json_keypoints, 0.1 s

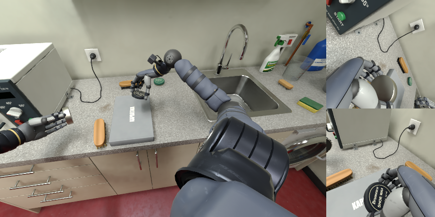R 508 -422 156, 3 51 -86, 100 -5 1, 72, tips 15 1 125, 21 87 125, 4 90 125, -13 85 122, -28 85 109. L 647 -135 161, -28 -96 -6, -80 19 57, 63, tips 15 -7 125, 21 -83 126, 4 -87 125, -13 -82 121, -28 -82 109. Camera 100 -66 566, 43 -58 -69, -80 -60 0
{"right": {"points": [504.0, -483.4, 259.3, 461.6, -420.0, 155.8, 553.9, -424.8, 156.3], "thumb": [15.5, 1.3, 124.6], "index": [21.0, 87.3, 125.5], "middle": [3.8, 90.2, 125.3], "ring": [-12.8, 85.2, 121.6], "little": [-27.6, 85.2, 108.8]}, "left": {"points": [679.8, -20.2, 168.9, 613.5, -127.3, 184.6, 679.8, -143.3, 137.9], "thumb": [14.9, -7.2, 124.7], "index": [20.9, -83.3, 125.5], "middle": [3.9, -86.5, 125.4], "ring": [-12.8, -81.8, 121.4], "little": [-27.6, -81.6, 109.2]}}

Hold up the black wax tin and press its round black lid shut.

{"right": {"points": [528.5, -472.1, 270.3, 492.0, -405.3, 169.8, 569.5, -406.7, 170.6], "thumb": [15.4, 24.3, 124.3], "index": [20.8, 76.8, 125.4], "middle": [3.9, 81.5, 124.3], "ring": [-12.6, 82.5, 121.6]}, "left": {"points": [671.2, -21.1, 159.7, 616.2, -128.6, 191.0, 668.1, -145.4, 150.1], "thumb": [14.8, -29.2, 122.7], "index": [20.2, -71.3, 124.7], "middle": [4.0, -78.4, 124.6], "ring": [-12.5, -78.9, 121.0], "little": [-27.6, -81.9, 109.2]}}
